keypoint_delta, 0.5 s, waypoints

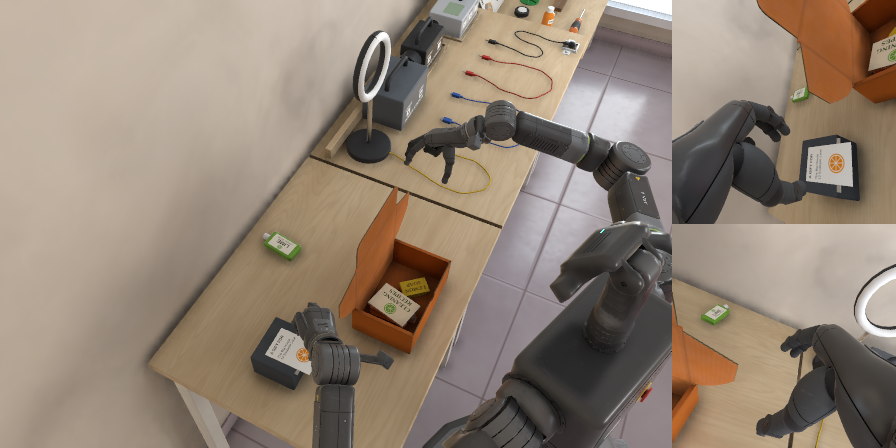R 210 1108 1053, -28 95 -17, -84 -15 52, 88, tips 15 -5 124, 24 98 126, 6 98 125, -10 41 66, -22 39 60. L -65 1126 597, -31 93 18, 3 20 -98, 59, tips 15 -10 125, 24 -84 125, 6 -84 126, -10 -40 66, -22 -39 60. Base. Camera 1347, -1 78 62, 100 1 0

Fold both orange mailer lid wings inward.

R508500502502500497494498502t500501500i500501500m500500500r500500499l500500499 L508497502498498501499498501t500500500i500500500m500500500r500500500l500500500 B476390642
